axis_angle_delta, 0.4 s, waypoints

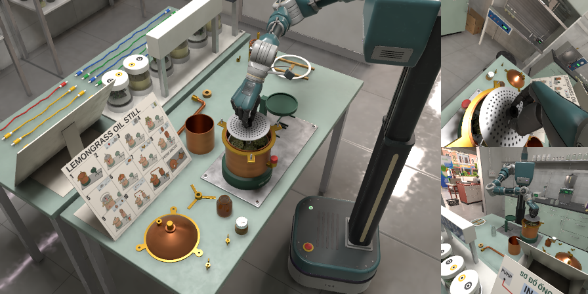R 417 176 257, -1 -1 -100, 39 92 -1, 11, tips 16 28 124, 16 63 125, 7 45 63, -10 43 56, -22 42 51. Base. Camera 296 1224 1250, 14 -67 -73, -98 -19 -1

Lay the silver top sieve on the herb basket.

position: 0.0 -0.1 -3.5; rotation: 0.57 -0.82 -0.10 0.2; gripper: 0.0; thumb: 0.1 1.1 -0.3; index: 0.1 -1.1 -0.3; ring: 0.0 0.0 0.0; little: 0.1 0.0 0.1
base: 0.0 0.0 0.0
